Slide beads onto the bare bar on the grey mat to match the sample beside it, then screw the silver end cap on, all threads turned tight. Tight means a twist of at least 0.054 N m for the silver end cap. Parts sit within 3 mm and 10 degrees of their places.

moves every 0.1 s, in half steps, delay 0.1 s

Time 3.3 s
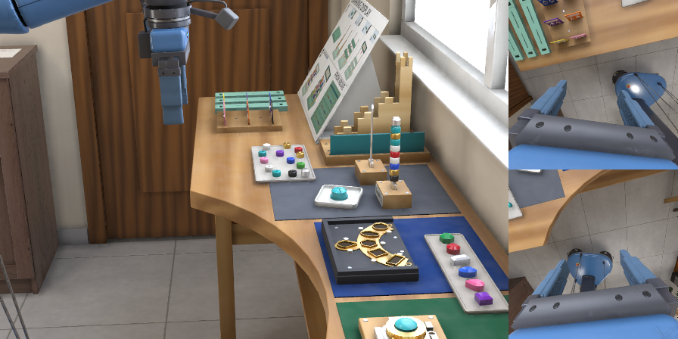C520 R467585542502600500502500400094e388540530 L449585685507600503465505406094e384553640

hold
B501500500
B505501500
B511501500
B517502500
B522502500
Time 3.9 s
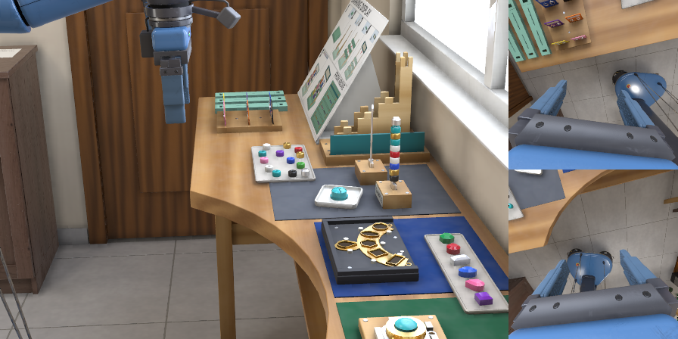C520 R469585541502600500502500400094e392540529 L451585685507600503465505406094e388553639

L506502498 B525503500
R504502499 B528503500
B531503500
B533503499
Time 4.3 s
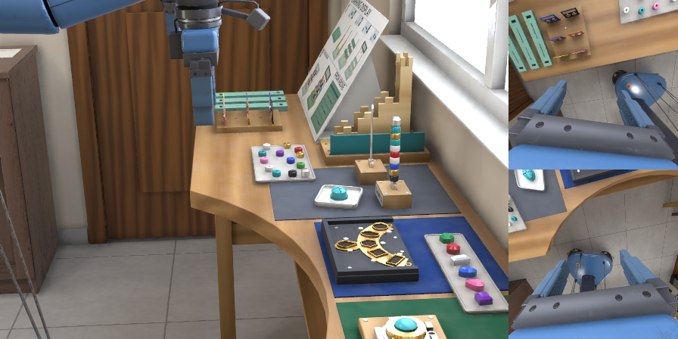C520 R482585539502600500502500400094e405540527 L464586683506600503465505406094e400553637

B534504499
B534504500
B534503500
B532503500
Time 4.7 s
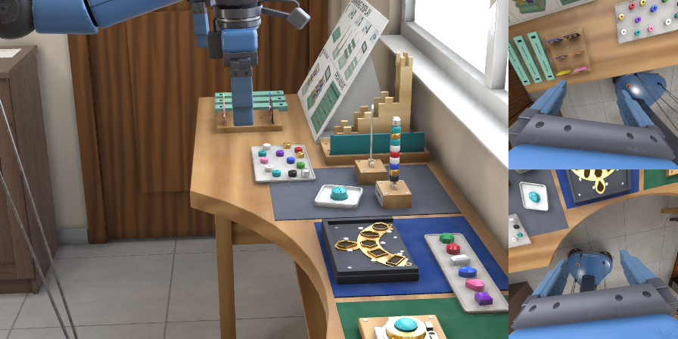C520 R497585537502600500502500400094e419540525 L479585681506600503465505406094e415553635

B529503500
B526503500
B522502500
B518502500
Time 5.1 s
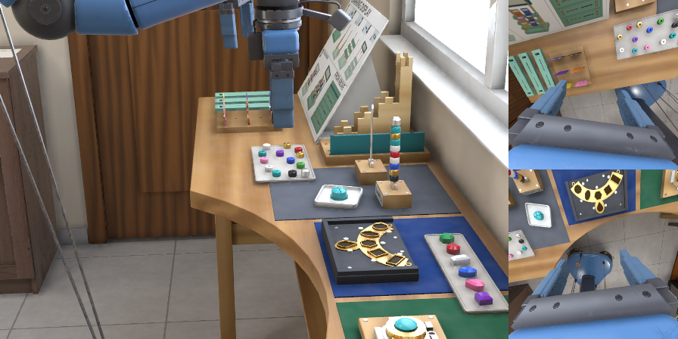C520 R509586535501600500502500400094e431540523 L492586678506600503465505406094e427553633

B513501500
B508501500
hold
hold
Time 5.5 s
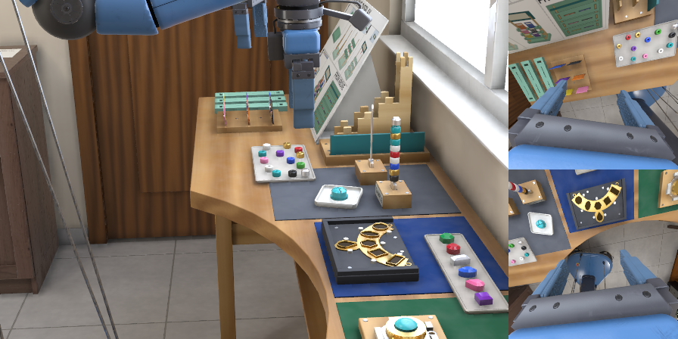C520 R515586534501600500502500400094e435540522 L497586678506600503465505406094e431553632

L497500497499500498491
L506508476496500493500
L515518450494500485476
L524528425490500478500
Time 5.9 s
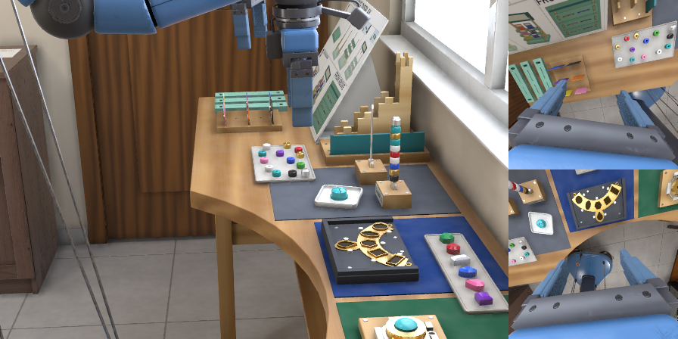C520 R514585534502600500502500400094e435540522 L497587674510599501465505406094e428554630

L530534406486500473460
L528534401485500469500
L526534401485502469473
L527536403486502471500
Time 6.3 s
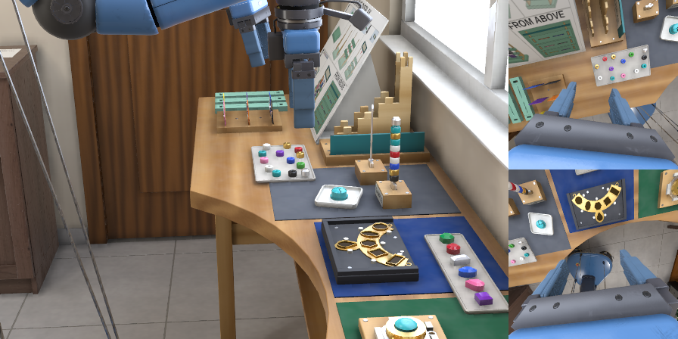C520 R514585534502600500502500400094e435540522 L503594654530595492466503406048e416557621

L527540405486500473491
L529546404489500476500
L530550406493500481497
L526554409494500487500
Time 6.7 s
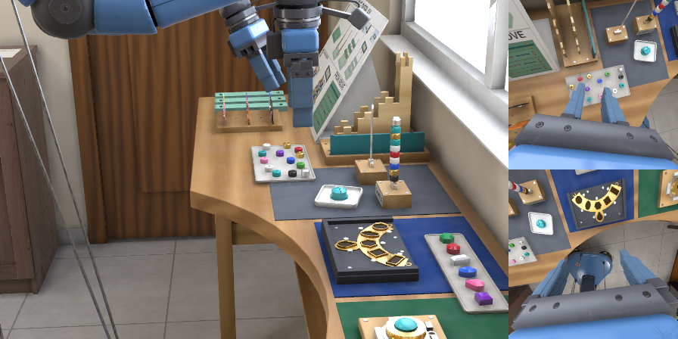C520 R514585534502600500502500400094e435540522 L509604633547587484466501406030e406557617

L525556414495500491500
L524558416
L524558423
L518550445
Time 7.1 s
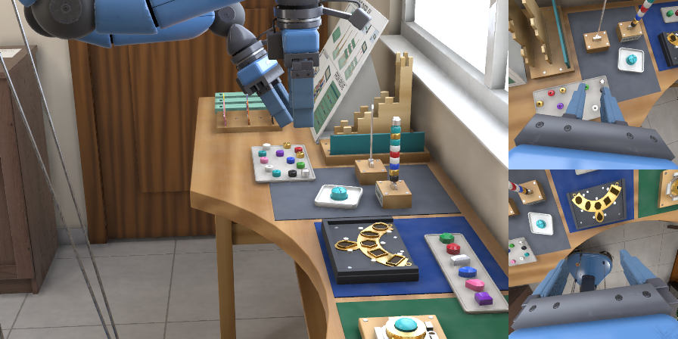C520 R514585534502600500502500400094e435540522 L515616614551584482466500406030e406557618

L510538470
L505522488
L501510496
hold
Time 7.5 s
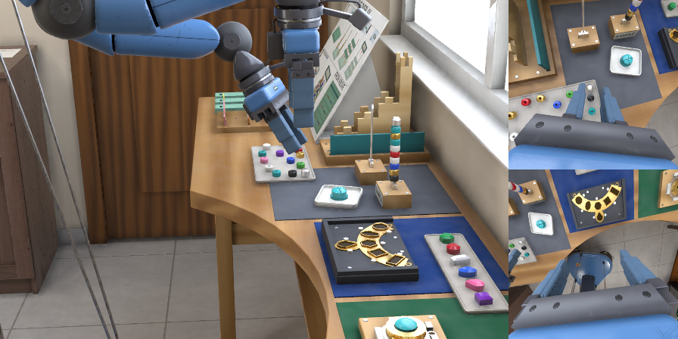C520 R514585534502600500502500400094e435540522 L517623608552584482466500406030e409557618

L498500501
hold
hold
hold
L498520501
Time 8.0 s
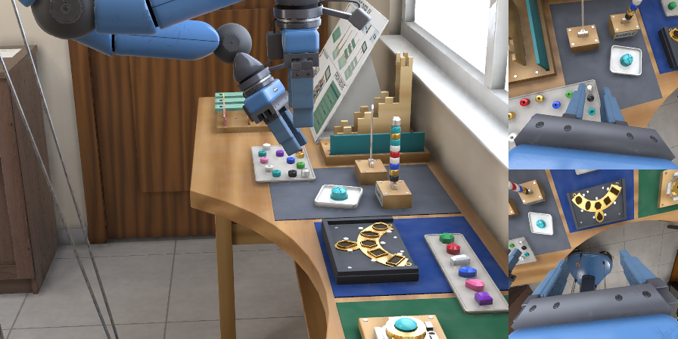C520 R514585534502600500502500400094e435540522 L517624608552584481466500406030e409557618

L496538501
L498540501
L498534501
L500530500
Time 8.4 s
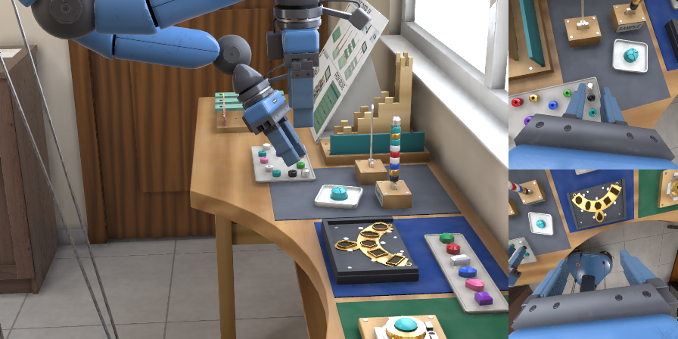C520 R514585534502600500502500400094e435540522 L516631608551584481466500406030e410557618

L500524500
L500512500
hold
L498500501
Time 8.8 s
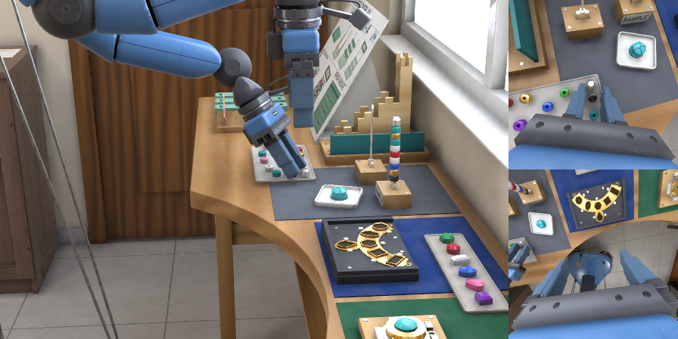C520 R514585534502600500502500400094e435540522 L516635608552584481466500406030e412557618

L498500501500500500470
hold
hold
hold
hold
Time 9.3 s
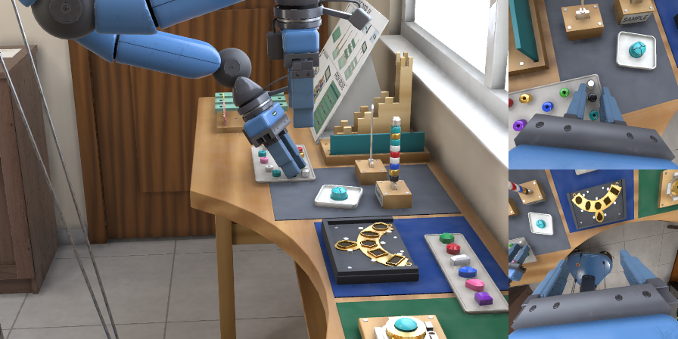C520 R514585534502600500502500400094e435540522 L516635608552584481466500406017e412557618

hold
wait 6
L502500499
hold
hold
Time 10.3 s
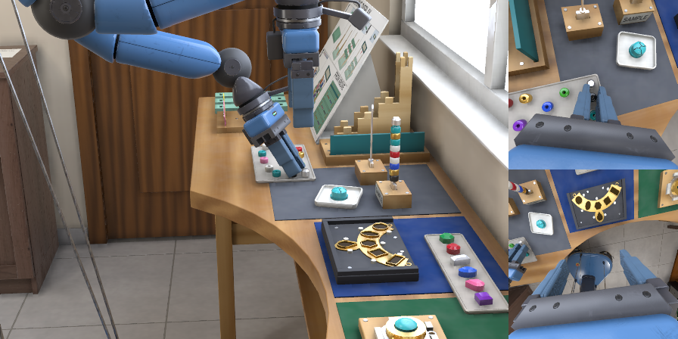C520 R514585534502600500502500400094e435540522 L516635608552584481466500406016e412557618

hold
L500478500
L502454501
L513434501
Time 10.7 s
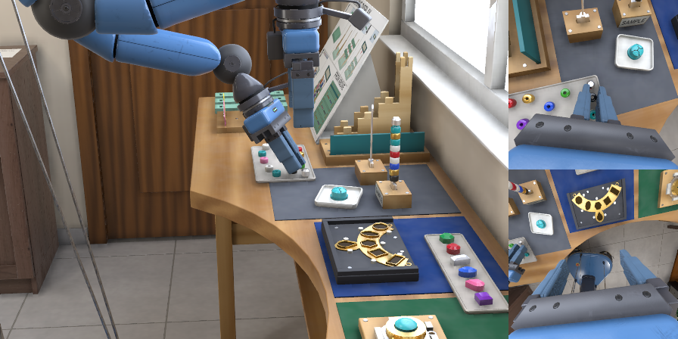C520 R514585534502600500502500400094e435540522 L517630608552584481466500406016e410557618

L527420501
L548420501
L565428500
L573434500
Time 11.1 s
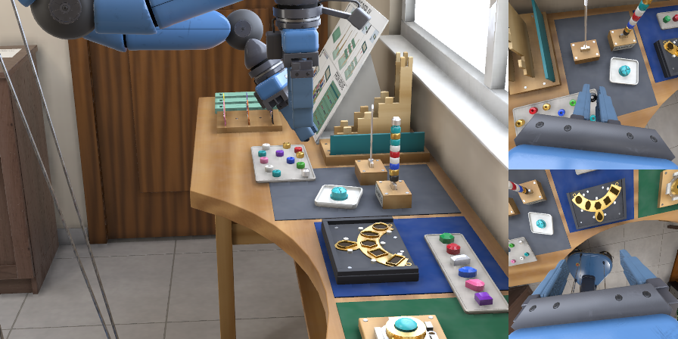C520 R514585534502600500502500400094e435540522 L526613608552584481466500406016e416557618

L573436500
L568438499
L562442499
L546456500
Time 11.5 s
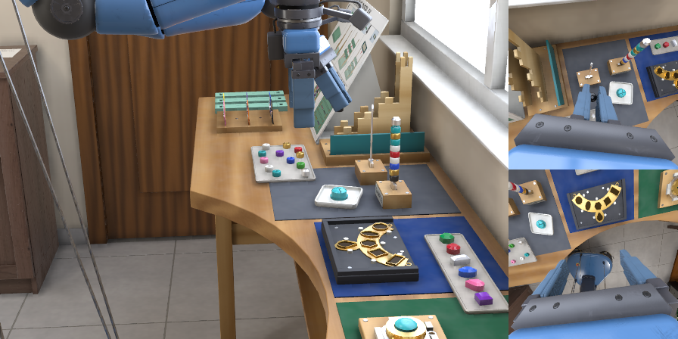C520 R514585534502600500502500400094e435540522 L542600608551584481466500406016e431554619

L529472500
L515486500
L504494501
L502496501
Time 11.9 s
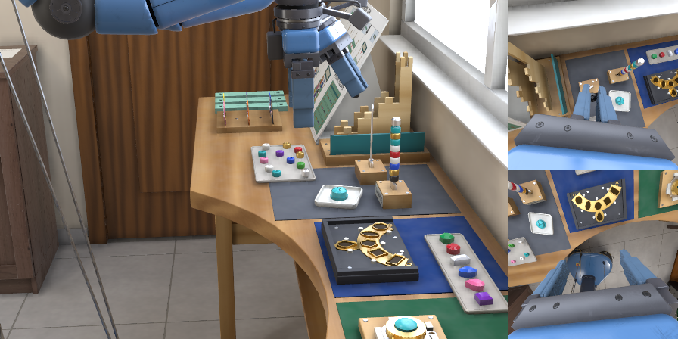C520 R514585534502600500502500400094e435540522 L546596608551584481466500406016e436553619

hold
hold
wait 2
L519500493
L536502488
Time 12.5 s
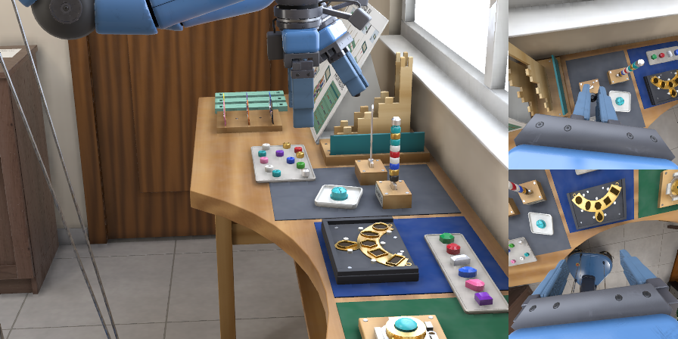C520 R514585534502600500502500400094e435540522 L546596608551584481466500406016e438553618

L536506488
L526508490
L513508494
L503512497
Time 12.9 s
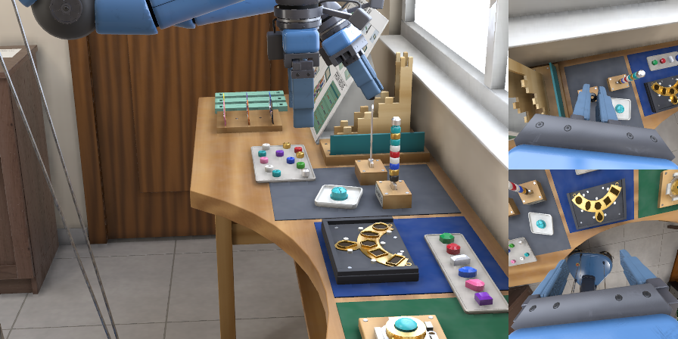C520 R514585534502600500502500400094e435540522 L554597606551584481466500406016e443551618

L500514500
L498518501
L498530501
L500546500
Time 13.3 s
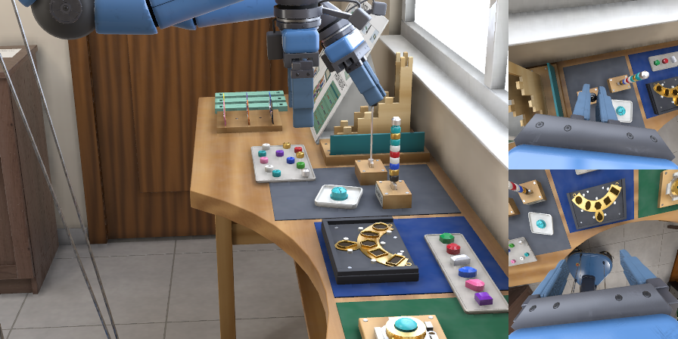C520 R514585534502600500502500400094e435540522 L554601606552584481466500406016e443551618

L500562500
L500570500
L500572500
L498566501
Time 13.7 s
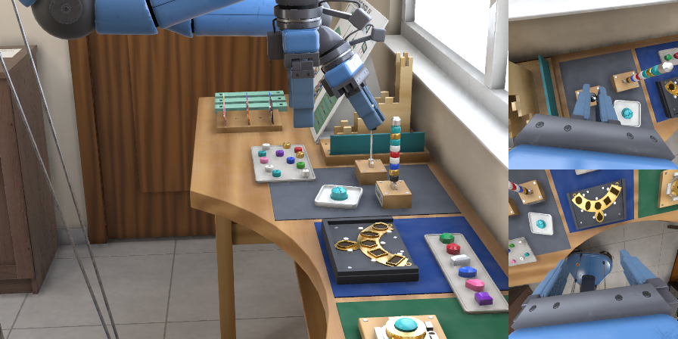C520 R514585534502600500502500400094e435540522 L554616606551584481466500406016e446550618

L498552501
L500534500500500500515
L498516501
L498504501
